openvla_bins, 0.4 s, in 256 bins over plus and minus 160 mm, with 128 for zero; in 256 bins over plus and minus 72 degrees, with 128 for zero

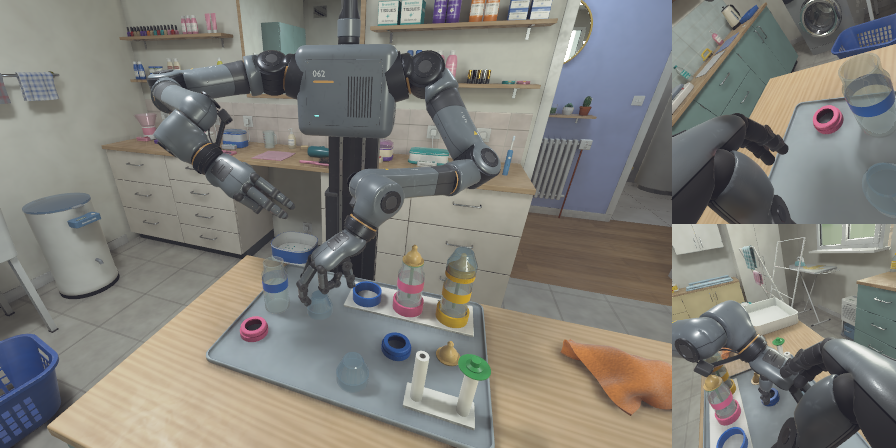R -127 -50 661, 61 49 62, 49 38 -78, 91, tips 17 -7 124, 28 100 125, 6 100 125, -13 40 66. L -15 135 664, 1 90 44, 90 -20 38, 88, tips 17 6 124, 28 -99 125, 6 -99 125, -13 -40 66. Camera 550, 0 -90 -44

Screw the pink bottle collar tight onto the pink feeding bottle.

59 118 120 139 133 109 242 128 128 128 128 128 128 128 128 128 128 128 128 59 151 146 128 119 124 234 128 128 128 128 128 128 128 128 128 128 128 128
